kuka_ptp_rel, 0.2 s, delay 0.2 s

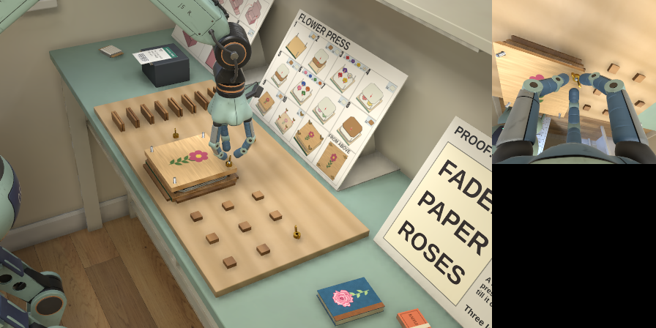R joints 11 38 90 2 45 80, 527 -104 898, 0 1 -100, -4 -100 -1, 20, tips 0 -18 147, 15 9 147, -15 9 147. Torso joints 283. Base. Camera 161 -1090 1632, 31 75 -59, 93 -36 3

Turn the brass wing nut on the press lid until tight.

PTP_REL {A1 0.01, A2 -0.07, A3 0.10, A4 -0.08, A5 -0.02, A6 -24.46}
